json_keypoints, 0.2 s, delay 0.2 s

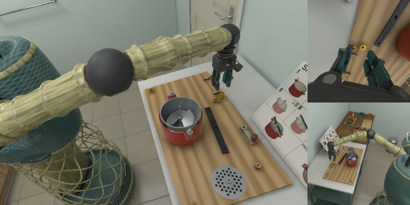R 877 183 127, -1 0 -100, -91 -40 1, 42. Camera 758 -513 747, -21 67 -72, 98 13 -16
{"arm": {"points": [878.2, 182.9, 247.3, 905.2, 195.7, 127.0, 848.9, 170.8, 127.5]}}

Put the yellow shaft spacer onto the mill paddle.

{"arm": {"points": [893.0, 198.0, 210.3, 921.3, 210.3, 90.3, 864.5, 186.4, 90.3]}}
